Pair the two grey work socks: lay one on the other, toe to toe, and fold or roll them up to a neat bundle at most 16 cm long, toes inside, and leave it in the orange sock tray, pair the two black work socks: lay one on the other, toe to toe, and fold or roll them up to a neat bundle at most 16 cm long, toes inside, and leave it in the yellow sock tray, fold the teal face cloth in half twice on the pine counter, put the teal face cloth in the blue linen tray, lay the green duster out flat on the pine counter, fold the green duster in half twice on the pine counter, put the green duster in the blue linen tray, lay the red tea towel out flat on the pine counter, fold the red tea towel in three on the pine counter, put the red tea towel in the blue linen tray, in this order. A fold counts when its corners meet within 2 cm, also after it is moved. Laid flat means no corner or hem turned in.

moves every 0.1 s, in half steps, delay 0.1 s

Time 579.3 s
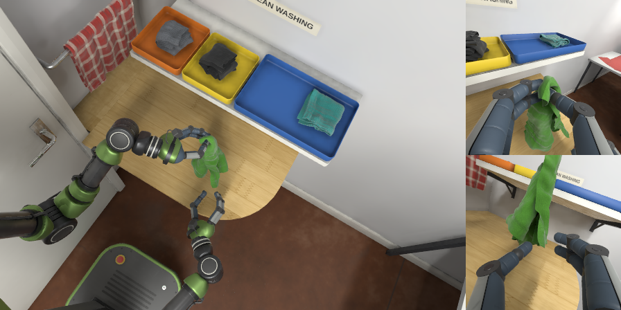C569 R517772316525497597587456476034t500474645i512525647m488525647e462752194 L510726347584534543545500411000t500504643i512493645m488493645e404753288

R492510509502510507500
hold
hold
hold
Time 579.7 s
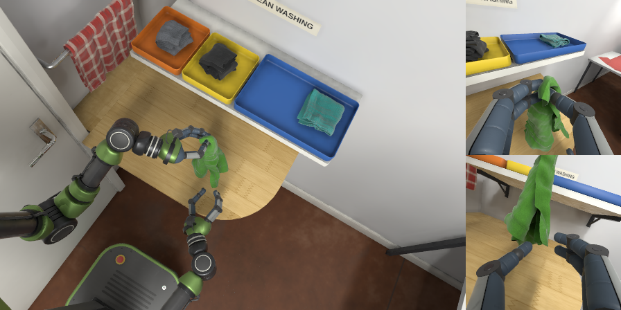C569 R517774318531497595587460470034t500474645i512525647m488525647e463752192 L511726347584534543545500411000t500504643i512493645m488493645e404753288

hold
hold
hold
R500498500
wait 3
R500498503
R501498506
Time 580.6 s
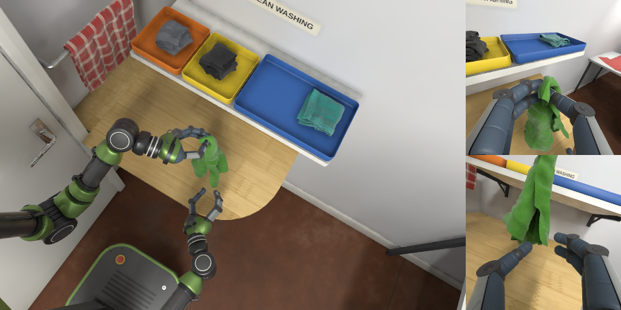C569 R517774318531497595587460470034t500474645i512525647m488525647e463752192 L511726347584534543545500411000t500504643i512493645m488493645e404753288

R502498510
R506500512
R507500516
R509500520
